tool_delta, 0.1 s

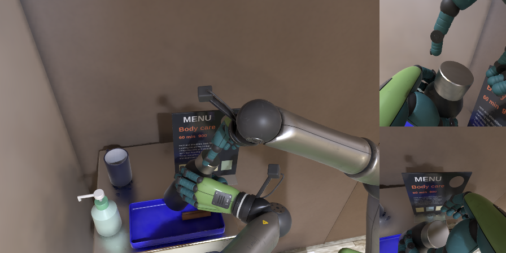R 49 498 497, -45 89 5, 35 13 93, 71, tips 14 4 124, 21 90 125, 4 90 125, -12 91 122, -27 93 108. L 10 585 503, -42 37 83, 86 45 23, 60, tips 16 -10 124, 21 -82 125, 4 -86 125, -13 -84 122, -28 -82 109. Camera 771, 0 65 76, 100 1 0

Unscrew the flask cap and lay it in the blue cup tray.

R498496516498501495501t500500500i500500500m500500500r500500500l500500500 L501500500500500500485t501454487i500525495m501516497r501509500l500500500
